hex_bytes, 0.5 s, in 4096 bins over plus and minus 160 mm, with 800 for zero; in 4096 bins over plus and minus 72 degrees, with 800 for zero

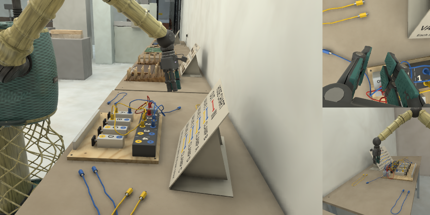R 72 324 1242, 20 97 -11, -46 0 -89, 30. Base. Camera 501, 1 33 94, 100 -3 0

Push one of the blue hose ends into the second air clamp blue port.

73C5567ED734772C46BB2800800800
